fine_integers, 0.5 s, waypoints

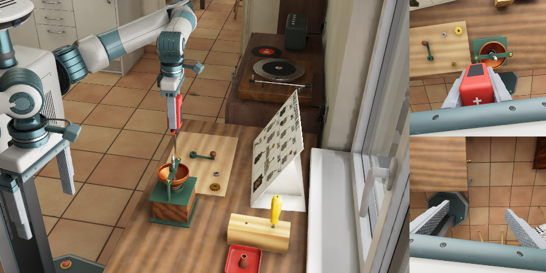R 448 -357 461, 0 0 -100, 0 -100 0, 128. L 442 255 328, 1 0 -100, 21 -98 0, 42. Base. Camera 987 -892 1080, -30 79 -54, 93 36 1
44811,-35668,46127,-31410,7,28,12800,44229,25472,32820,31206,3313,208,4182,0,0,0

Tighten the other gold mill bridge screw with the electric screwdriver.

44840,-35775,46044,-31397,12,19,12800,44287,15891,33820,31306,2949,325,2776,-15,10,-4
